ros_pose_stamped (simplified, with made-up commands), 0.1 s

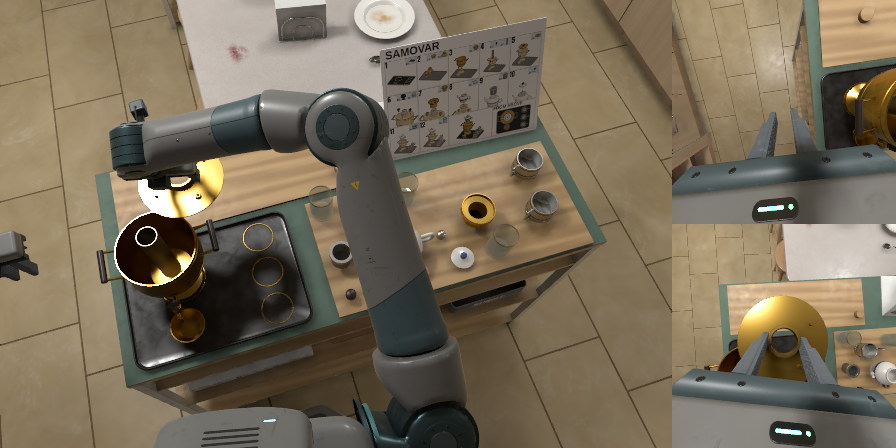R 672 47 315, 34 -8 -94, -21 -98 0, 57. L 607 403 216, 13 0 -99, 1 -100 0, 26. Base. Camera 52 -95 1294, 40 -12 -91, -29 -96 0
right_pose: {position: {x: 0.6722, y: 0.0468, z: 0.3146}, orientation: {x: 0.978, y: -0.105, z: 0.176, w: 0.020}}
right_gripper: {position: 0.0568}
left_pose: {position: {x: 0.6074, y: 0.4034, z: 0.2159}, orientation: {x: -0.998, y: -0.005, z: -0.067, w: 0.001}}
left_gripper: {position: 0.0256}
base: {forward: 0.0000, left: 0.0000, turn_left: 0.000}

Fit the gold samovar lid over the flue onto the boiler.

right_pose: {position: {x: 0.6238, y: 0.0982, z: 0.3315}, orientation: {x: 0.963, y: -0.203, z: 0.173, w: 0.038}}
right_gripper: {position: 0.0465}
left_pose: {position: {x: 0.6071, y: 0.4030, z: 0.2163}, orientation: {x: -0.998, y: -0.005, z: -0.067, w: 0.001}}
base: {forward: 0.0000, left: -0.0002, turn_left: 0.000}
